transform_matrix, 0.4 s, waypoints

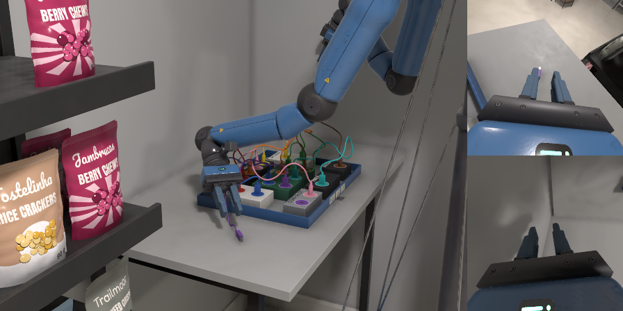R 461 -424 1112, 46 -25 -85, -3 96 -29, 32. L 391 382 865, -60 57 -56, 65 75 6, 28. Base. Camera -260 1555 1468, 45 -83 -33, -88 -48 -1
right matrix: -0.888 -0.028 0.459 0.461 -0.158 0.956 -0.246 -0.424 -0.432 -0.291 -0.854 1.112; gripper: 0.032
left matrix: -0.456 0.655 -0.603 0.391 0.331 0.753 0.568 0.382 0.826 0.059 -0.561 0.865; gripper: 0.028
base: 0.000 0.000 0.000

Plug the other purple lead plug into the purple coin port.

right matrix: -0.888 -0.028 0.460 0.461 -0.157 0.957 -0.245 -0.424 -0.433 -0.290 -0.854 1.112
left matrix: -0.383 0.651 -0.655 0.385 0.325 0.759 0.565 0.378 0.865 0.003 -0.502 0.851
